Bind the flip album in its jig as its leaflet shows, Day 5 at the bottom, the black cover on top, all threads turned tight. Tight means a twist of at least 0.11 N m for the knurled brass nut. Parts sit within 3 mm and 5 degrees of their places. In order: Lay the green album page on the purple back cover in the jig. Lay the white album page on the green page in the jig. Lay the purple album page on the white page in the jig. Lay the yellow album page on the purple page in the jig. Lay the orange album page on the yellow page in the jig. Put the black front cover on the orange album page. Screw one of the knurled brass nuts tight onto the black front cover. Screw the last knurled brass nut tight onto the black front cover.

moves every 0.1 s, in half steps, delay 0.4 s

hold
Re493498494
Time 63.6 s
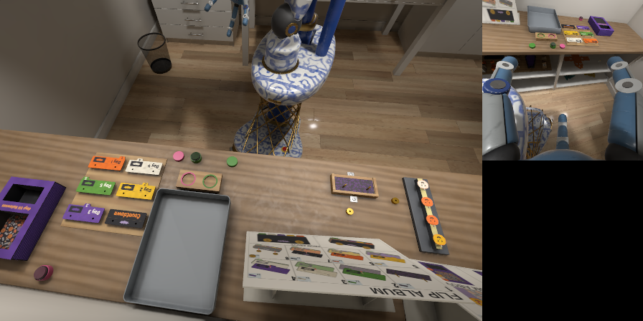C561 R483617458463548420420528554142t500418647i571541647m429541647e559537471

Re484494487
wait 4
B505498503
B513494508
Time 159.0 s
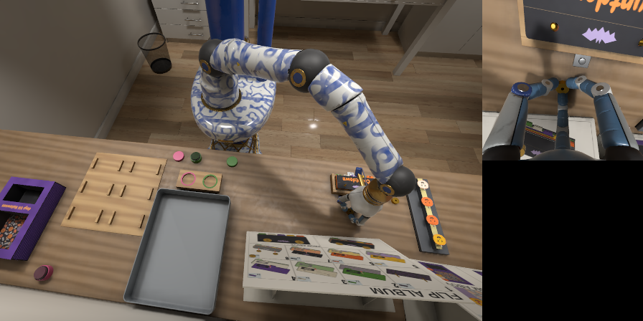C561 R586681299500600500588500452015t500484646i513507646m486509646e536589356

R500466502500420500500i487495494m513491493
R499472506500416502500
R499476510500414502500
R499478512500414500500
R497482514502414500500
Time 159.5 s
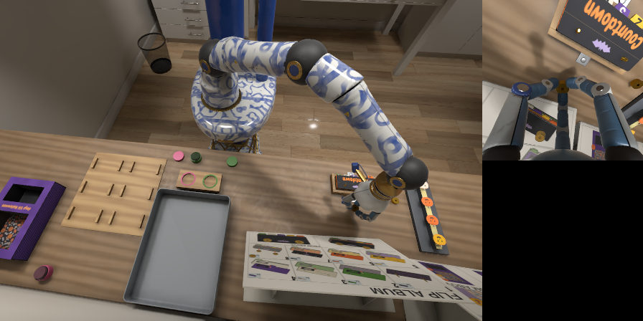C561 R586671300501600500600499496015t500484646i513507646m486508646e532583356

R498484518502414502500e490482505
R498488520500414502500
R500490522500416500500
R498494522500416500500
R498498522500414500500
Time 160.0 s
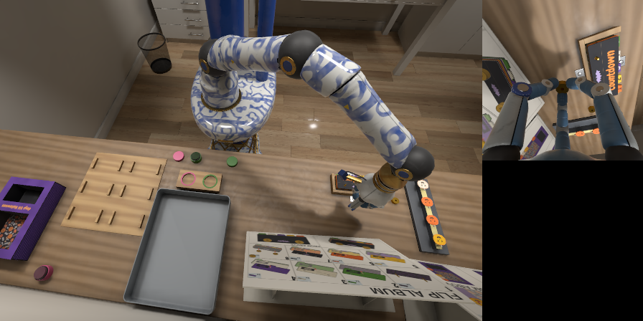C561 R586666303501600500578500562015t500484646i513508646m485508646e529579355

R498498522500414502500
R498498524502414502500
R499498526502416500500
R497500528500418500500
R497500528500422500500
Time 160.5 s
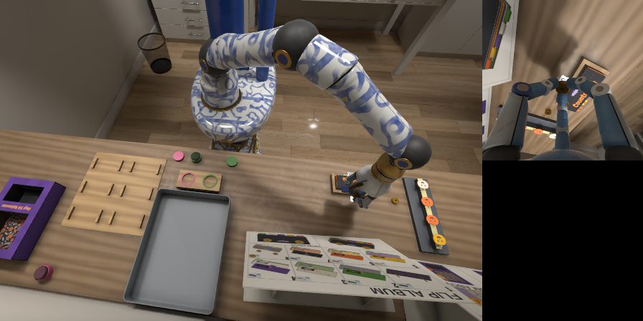C561 R585664309500600499504501600015t500484646i513508646m485508646e525573356

R499500528500432500500
R499500526502448500500
R499504526502470500500e497488510
R499506526e501488514
R498504518i489494494m515492492e501492510
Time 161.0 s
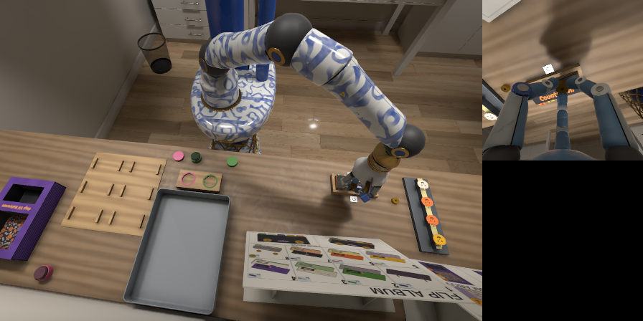C561 R585664316500600500438501578015t500484646i513508646m485508646e520569355

R498500504500500500500e498498502
R498500498
hold
hold
hold
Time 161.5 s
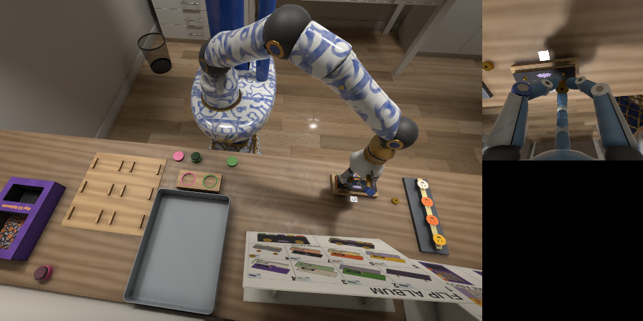C561 R584665321501600500428500569015t500484646i513507646m485508646e520567357

hold
R498514496
R495528494
R495534494
R498526498
R500516500
hold
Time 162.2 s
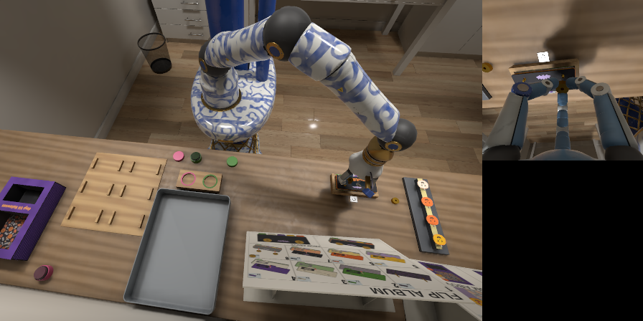C561 R584668320500600500428500569015t500484646i513507646m485508646e520569356

hold
hold
hold
R500500500t499508497i490496495m513492493
R500502500t499507497i491497496m511493494
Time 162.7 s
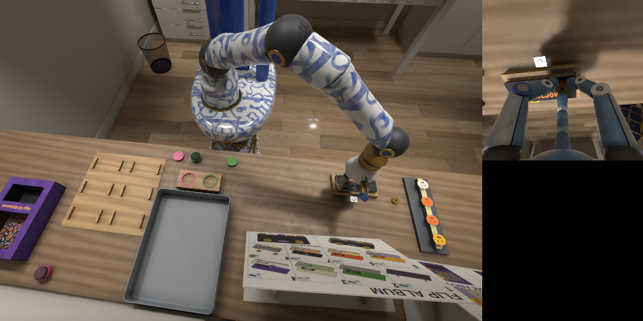C561 R584672320500600500428500569015t500484646i513507646m485508646e521570355

R500504500t499506497i492497496
R500504500m510494494
Ri493497497m510494495
Rt500506498
Rm509495495
Rt499505498
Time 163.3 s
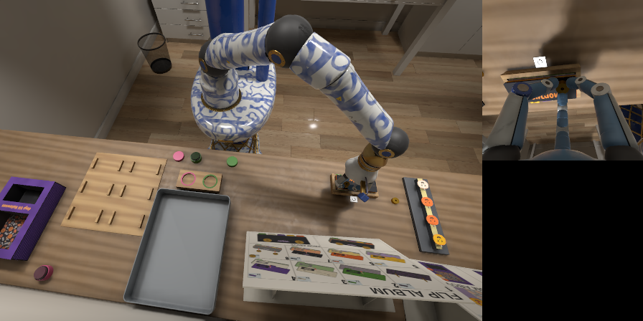C561 R584673320501600500428500569016t500484646i513508646m485508646e521571355

hold
Ri493497497m509495496
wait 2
R500502500500504500500
R500502500500512500500
R500500500500518500500
R500500500500522500500
R500502500500528500500e498500498
R500502500498534500500
R498502500500540500500e498502498
R500500500500546500500
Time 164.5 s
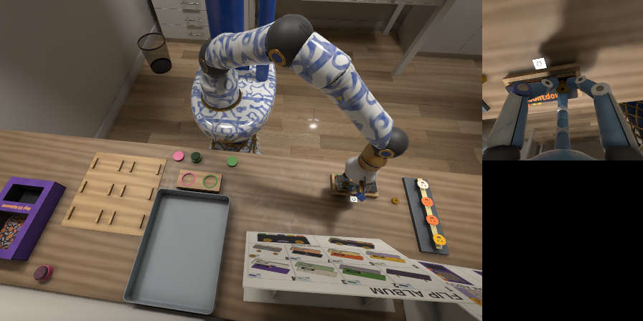C561 R584673320501600500436500577016t500484646i514508646m486509646e522570355

R500502500500552500500e500502498
R500502500500556500500
R500502500500560500500e500502498
R500502500500566500500
R500502500500570500500e500502498
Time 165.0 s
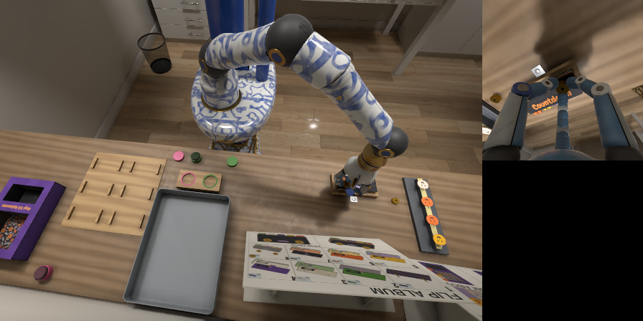C561 R584673320500600500469501595016t500484646i514507646m486509646e521570355

R500502500500574500500i493499497m508493496
R500502498500580500500e498502496
R500502498500582500500
R500502498500586498500e498500498
R500502500500588498500e498500498
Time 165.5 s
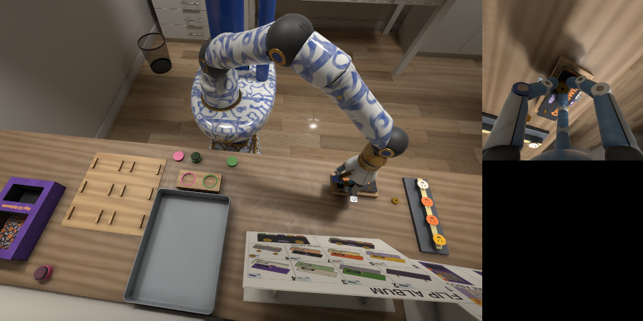C561 R583673320500600500522500598016t500484646i514507646m486509646e522570355

R500502498500592500500e500502498
R500502498500594500500e502502500
R500502498500596500500e500502500
R500502498500596500500e500502498
R500502498500598500500e500502498
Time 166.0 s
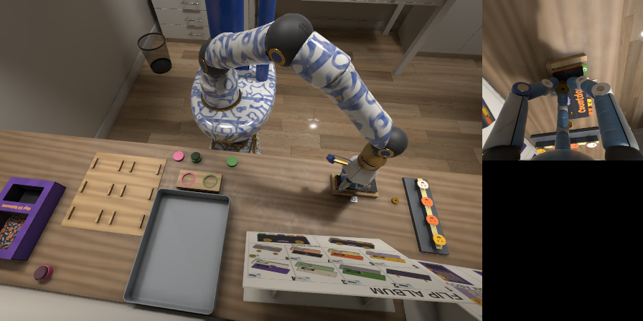C561 R583673320501600500583499555016t500484646i514508646m486508646e521570355

R500502498500600500500e500500500
R498502498500600500500e500502500
R498502498500600500500e500500500
R498502498498598500500e500500500
R498502498498598500500e500500500
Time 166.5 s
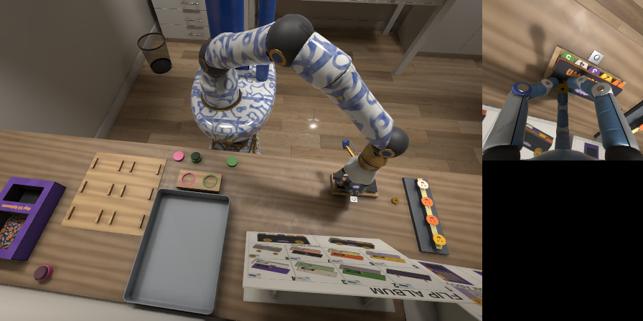C561 R584673320500600500593500463016t500484646i514508646m486508646e522571355

R498502498500598498500e500500500
R498502498500596498500e500500500
R498502498500594500500e500502500
R498502498500592500500e500502500
R498502498500590500500e500500500
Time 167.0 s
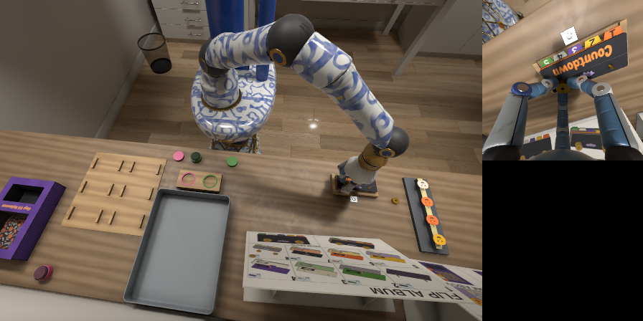C561 R584673320500600500538500408016t500484646i514508646m486508646e522571355

R498502498498586500500e500500500
R498502498498584500500e500500500
R498502498500580500500e500500500
R498502498500576500500e502500500
R498502500500572500500e500500500
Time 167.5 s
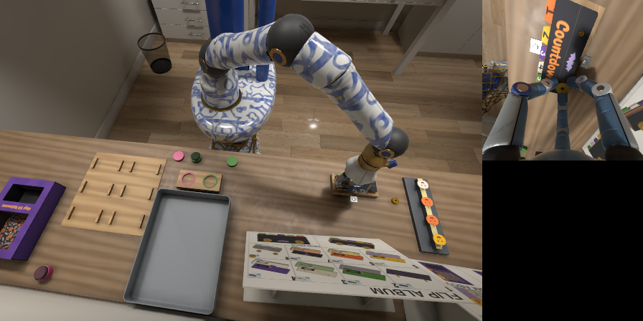C561 R584673320500600500451500413016t500484646i514508646m486508646e522571355

R498502500500568500500e500500500
R498502498500562500500e500502500
R498502500500558500500e500500500
R498502500498552500500
R498502500500548500500e502500500
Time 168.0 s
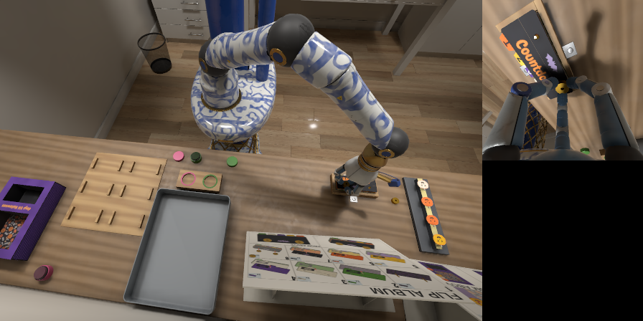C561 R584673320500600500407500463016t500483646i514507646m486508646e522571355

R498502500500542500500
R498502498500536500500e500504496
R500502500500530502500
R498502500500524500500
R498502500500518500500e500500498
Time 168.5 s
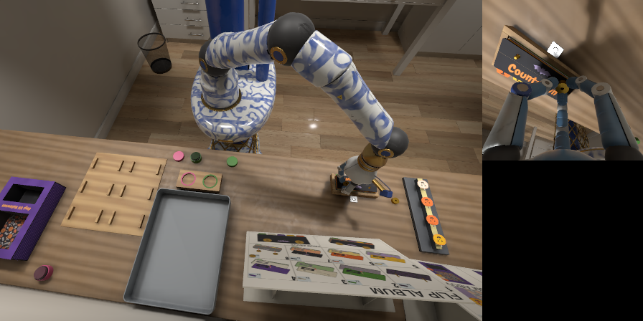C561 R583673320501600500400501508016t500483646i514507646m485508646e522570356

R498502500500512500500
hold
hold
R500500500t500505498i494499498m507496497
R500498500t500502499i497499499m503498499
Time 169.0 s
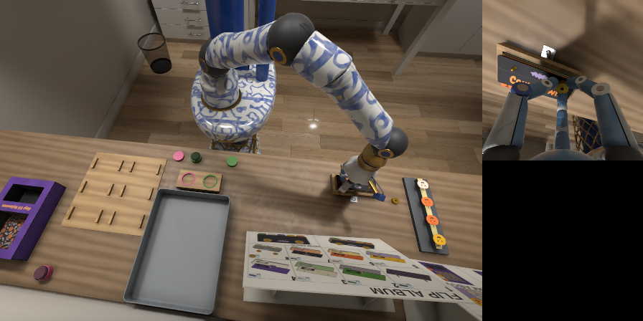C561 R583673320500600500404500528016t500483646i513508646m485508646e522570355

R500496500t500499500i501500500m499500500e507496509
R500494500i501501500m499500500e509494513
Rt500498500i502501500m499501500e505496508
Rt500498500i502501500m498501500
Rt500496500i503502500m497502500
Rt500497500
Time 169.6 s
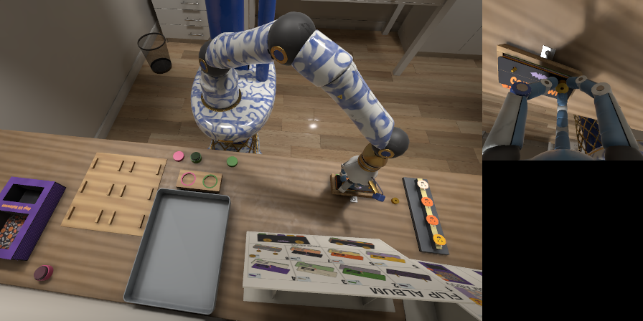C561 R583673320500600500404500528019t500482646i515508646m484508647e523570357

Ri503502500
Rt500499500m499501500
Rt500499500
R498500500500496500500
R498500500500490500500
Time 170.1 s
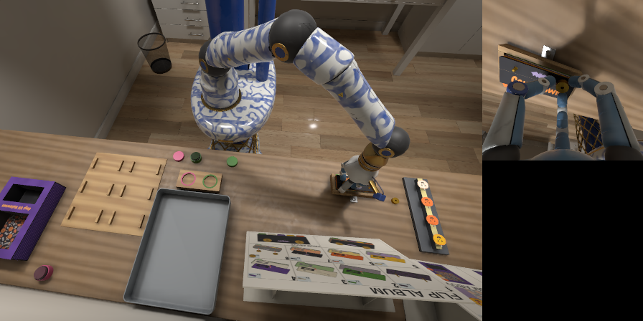C561 R584672320500600500404500528028t500478646i519511646m481510647e523570357

R500498500500484500500
R500498500500478500500
R500500500500472500500e502500504
R500500500500466500500
R500500500500460500500
R498500500500454500500e500500500
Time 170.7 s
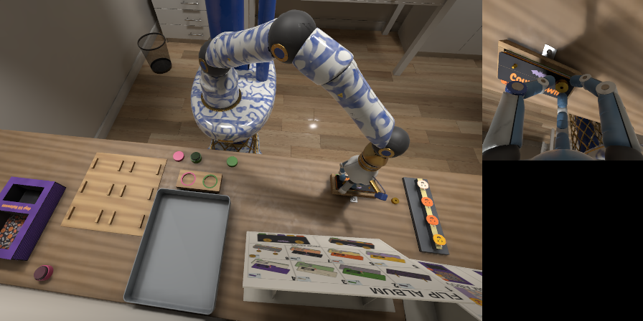C561 R583672320500600500402500517029t500477646i519511646m480511647e523570357

R500500500500450500500
R502498502500444500500e502500502
R500498500500440500500
R500500500500436500500e502500502
R500500500500430502500
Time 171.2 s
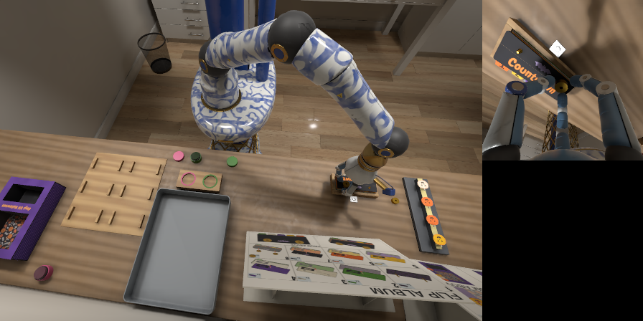C561 R583672320500600500402500480029t500477646i519511646m480511647e523570357

R500500500500426502500e502500502
R498500500502422500500e502498502
R500500500502420500500
R500500500500416500500e500500498
R500500500500412500500e500500502
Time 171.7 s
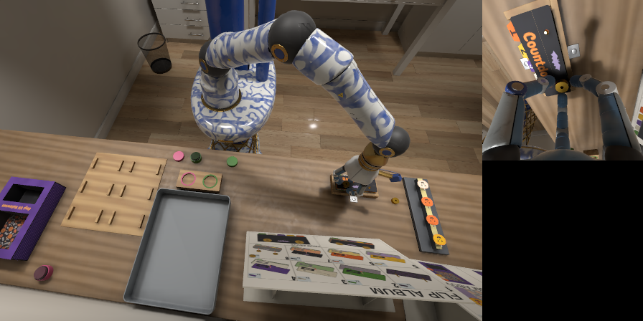C561 R583672320500600500431499427029t500477646i519511646m480511647e523570357

R500498500500410500500e500500502
R500498500500408502500e500502500
R500498500500404502500e500500500
R500500500502402500500e500500500
R498500500502402500500e500500500
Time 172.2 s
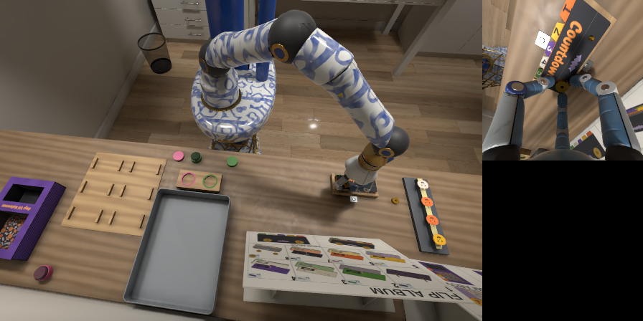C561 R583672320500600500493500400029t500477646i519511646m480511647e523570357

R500500500500402500500e500500498
R500500500500402502500e500502498
R500500500500402502500e500502500
R500500500502402500500e500500500
R500498500502402500500e500498500
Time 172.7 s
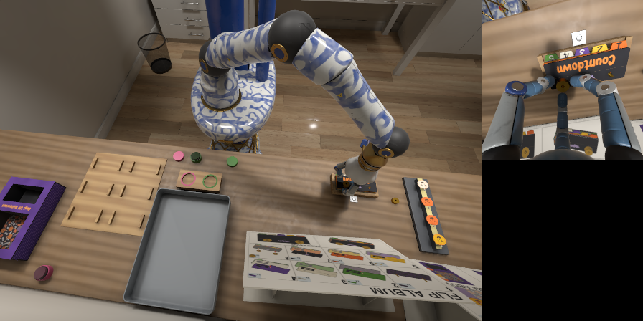C561 R583672320500600500578500437029t500477646i519511646m480511647e523570357

R500500500500402500500e500500500
R500500502500404500500e500500500
R498500502500406500500e500500500
R498498500500408502500e500500500
R500500498500410502500e500502500
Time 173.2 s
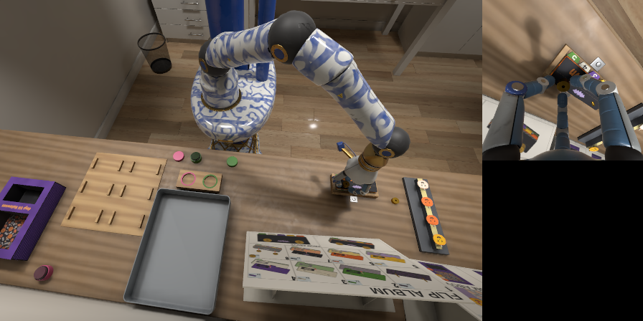C561 R583672320500600500598500521029t500477646i519511646m480511647e523570357

R500500500500414500500e500500500
R500500500500418500500e500500500
R500498500500420500500e500500500
R500498500500422500500e500500500
R498500500500428500500e500500500
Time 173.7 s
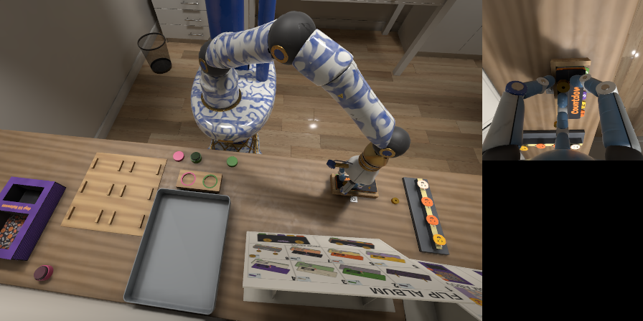C561 R583672320500600500551500586029t500477646i519511646m480511647e523570356

R498500500500432500500
R500500500500436500500e500500498
R500500500500442500500
R502498502500448500500e502500502
R498500500500452500500
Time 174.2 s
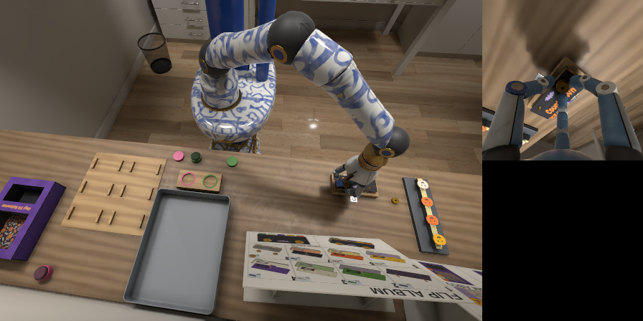C561 R583672320500600500485500599029t500477646i519511646m480511647e522570356

R500498500500458500500e502498504
R500498500500464500500
R500498500500468500500
R498500498500474500500e502500500
R500500500500480500500
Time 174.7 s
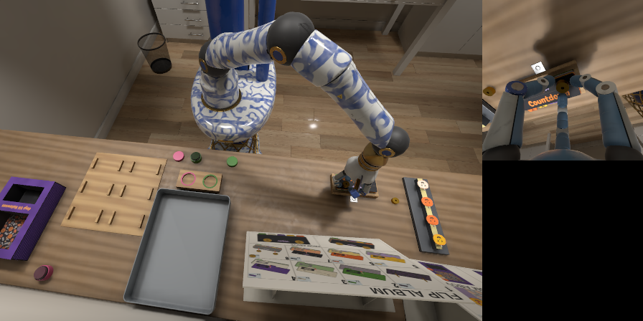C561 R583672320500600500442500582029t500477646i519511646m480511647e522570356

R502500502500486500500
hold
hold
R500500500500500500500
hold
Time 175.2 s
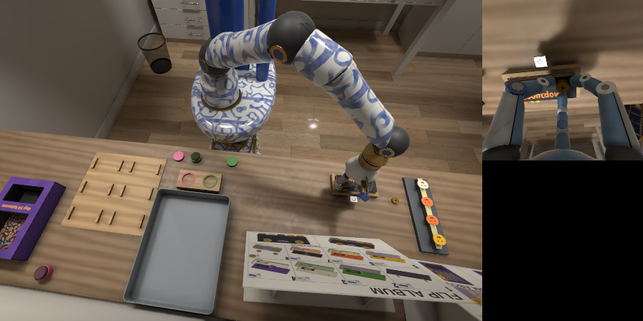C561 R584672320500600500426500567029t500477646i519511646m480511647e522570356

hold
R500502502
R502504504
R502508502e497508492
R500508500e495508488
R498506500m499501500
hold
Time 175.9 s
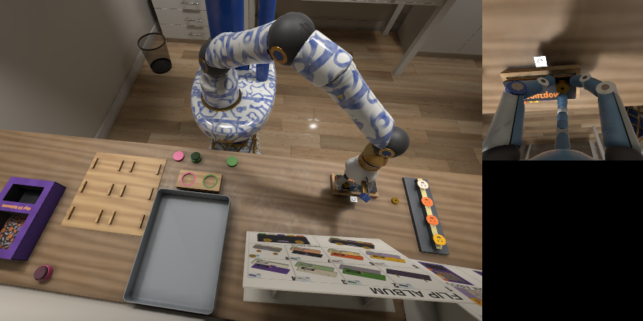C561 R584673320500600500425500566029t500477646i519511646m480511647e522570356

hold
R500498498t500502501i498499501m501500501
R500490498t500504501i497498501m503499501
Rt500505500i496498500m504498500
R498494500t500506500i495497500m505497500
Rt500506500i495497500m505497500
